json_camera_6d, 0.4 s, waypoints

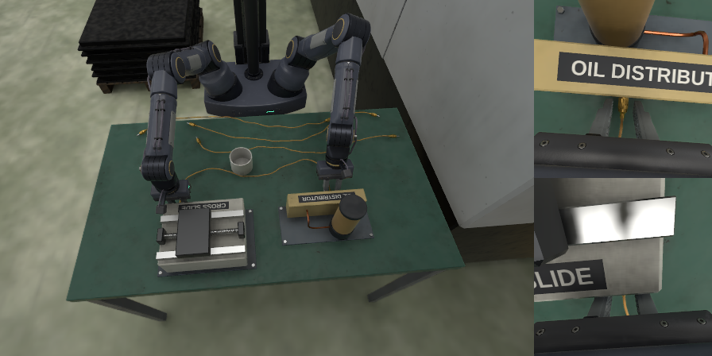R -296 88 976, 0 51 86, -100 7 -4, 28. L 223 47 999, 2 78 63, -100 6 -5, 28. Base. Camera 1785, 0 -52 -86
{"right": {"position": [-0.296, 0.088, 0.976], "rotation": [0.080, 0.858, -0.507, -0.997, 0.071, -0.038], "gripper": 0.028}, "left": {"position": [0.223, 0.047, 0.999], "rotation": [0.077, 0.626, -0.776, -0.997, 0.065, -0.046], "gripper": 0.028}, "base": [0.000, 0.000, 0.000]}

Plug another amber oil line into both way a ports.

{"right": {"position": [-0.297, 0.043, 0.966], "rotation": [-0.044, 0.853, -0.521, -0.999, -0.035, 0.027], "gripper": 0.028}, "left": {"position": [0.235, 0.003, 0.989], "rotation": [0.140, 0.620, -0.772, -0.989, 0.122, -0.081], "gripper": 0.028}, "base": [0.000, 0.000, 0.000]}
